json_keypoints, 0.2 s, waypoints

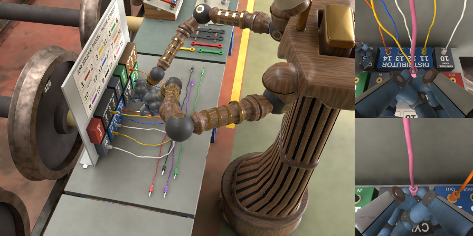R 855 -77 67, 52 -1 -86, 63 69 37, 0, tips 0 28 134, -29 2 101, 4 16 174, -17 -4 175. L 721 143 230, 57 0 -82, -58 70 -41, 0, tips 0 -28 134, -29 -2 101, 4 -16 175, -15 5 175. Base. Camera 221 1337 1705, 17 -62 -77, -98 -22 -4
{"right": {"points": [793.1, -75.8, 170.2, 848.9, -84.4, 63.8, 861.4, -70.6, 71.2], "thumb": [0.0, 28.2, 133.8], "index": [-29.3, 2.1, 100.6], "middle": [4.1, 15.5, 173.6], "ring": [-16.7, -3.8, 174.6]}, "left": {"points": [652.2, 142.4, 328.1, 715.1, 149.6, 225.7, 726.8, 135.6, 233.8], "thumb": [0.0, -28.1, 133.9], "index": [-29.4, -2.0, 100.9], "middle": [3.8, -16.0, 174.6], "ring": [-14.8, 4.6, 174.6]}, "base": [0.0, 0.0, 0.000]}

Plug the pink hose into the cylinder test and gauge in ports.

{"right": {"points": [793.3, -74.9, 166.3, 852.9, -84.2, 62.1, 865.3, -70.6, 69.9], "thumb": [0.0, 33.9, 122.1], "index": [-25.4, 0.0, 113.9], "middle": [-4.9, 3.6, 166.5], "ring": [-4.4, 4.1, 167.2]}, "left": {"points": [652.2, 142.4, 328.2, 715.1, 149.6, 225.7, 726.7, 135.6, 233.8], "thumb": [0.0, -34.5, 122.0], "index": [-25.5, 0.0, 113.0], "middle": [-4.1, -3.8, 167.0], "ring": [-3.1, -3.1, 167.3]}, "base": [0.1, 0.1, 0.000]}
